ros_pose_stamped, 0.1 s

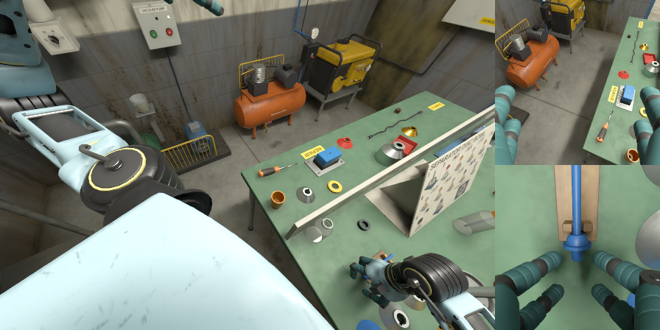R 366 -171 43, 0 0 -100, -26 -96 0, 28, tips 19 -22 131, 19 22 131, -19 22 131, -19 -22 131. L 309 412 593, 83 11 -54, 12 -99 -1, 112, tips 19 66 131, 19 -66 131, -19 -66 131, -19 66 131. Base. Camera 102 55 638, 41 43 -80, 73 -69 0
right_pose: {position: {x: 0.3656, y: -0.1710, z: 0.0430}, orientation: {x: 0.991, y: -0.133, z: 0.000, w: 0.001}}
right_gripper: {position: 0.0278}
right_thumb: {thumb_x: 0.0186, thumb_y: -0.0222, thumb_z: 0.1312}
right_index: {index_x: 0.0186, index_y: 0.0218, index_z: 0.1313}
right_middle: {middle_x: -0.0186, middle_y: 0.0218, middle_z: 0.1313}
right_ring: {ring_x: -0.0186, ring_y: -0.0218, ring_z: 0.1313}
left_pose: {position: {x: 0.3093, y: 0.4123, z: 0.5933}, orientation: {x: -0.877, y: -0.053, z: -0.476, w: 0.032}}
left_gripper: {position: 0.1117}
left_thumb: {thumb_x: 0.0186, thumb_y: 0.0661, thumb_z: 0.1310}
left_index: {index_x: 0.0186, index_y: -0.0661, index_z: 0.1310}
left_middle: {middle_x: -0.0186, middle_y: -0.0662, middle_z: 0.1310}
left_ring: {ring_x: -0.0186, ring_y: 0.0662, ring_z: 0.1310}
base: {forward: 0.0000, left: 0.0000, turn_left: 0.000}

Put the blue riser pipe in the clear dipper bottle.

right_pose: {position: {x: 0.3652, y: -0.1704, z: 0.0326}, orientation: {x: 0.991, y: -0.133, z: 0.001, w: 0.001}}
right_gripper: {position: 0.0283}
right_thumb: {thumb_x: 0.0186, thumb_y: -0.0224, thumb_z: 0.1313}
right_index: {index_x: 0.0186, index_y: 0.0222, index_z: 0.1313}
right_middle: {middle_x: -0.0186, middle_y: 0.0222, middle_z: 0.1313}
right_ring: {ring_x: -0.0186, ring_y: -0.0222, ring_z: 0.1313}
left_pose: {position: {x: 0.3095, y: 0.4124, z: 0.5932}, orientation: {x: -0.877, y: -0.053, z: -0.477, w: 0.033}}
